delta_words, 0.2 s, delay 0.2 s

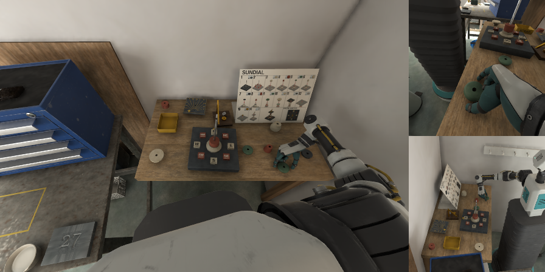R 393 664 276, -6 87 -50, -99 0 11, 48, tips 15 4 125, 15 89 125, 6 44 74, -10 40 66, -21 39 59. Base. Camera 679, 0 82 57, 100 0 0

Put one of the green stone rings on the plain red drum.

R right 0 tipaway 0 close 6t499504500i500496500m500500500r500500500l501500500 B500500500
